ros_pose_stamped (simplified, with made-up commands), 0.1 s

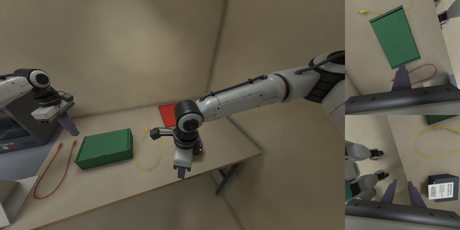R 358 -89 142, 0 0 -100, 94 -34 0, 40. L 599 365 174, 0 0 -100, -99 15 0, 0. Base. Camera 154 -16 574, 77 -14 -62, -18 -98 0
right_pose: {position: {x: 0.3580, y: -0.0894, z: 0.1422}, orientation: {x: -0.818, y: -0.575, z: -0.001, w: 0.001}}
right_gripper: {position: 0.0395}
left_pose: {position: {x: 0.5988, y: 0.3649, z: 0.1737}, orientation: {x: -0.654, y: 0.757, z: 0.000, w: 0.001}}
left_gripper: {position: 0.0000}
base: {forward: 0.0000, left: 0.0000, turn_left: 0.000}

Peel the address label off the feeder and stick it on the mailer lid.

right_pose: {position: {x: 0.3630, y: -0.0935, z: 0.1431}, orientation: {x: -0.813, y: -0.582, z: -0.017, w: -0.006}}
right_gripper: {position: 0.0435}
left_pose: {position: {x: 0.6005, y: 0.3651, z: 0.1730}, orientation: {x: -0.662, y: 0.750, z: 0.000, w: 0.001}}
base: {forward: -0.0001, left: 0.0000, turn_left: 0.000}
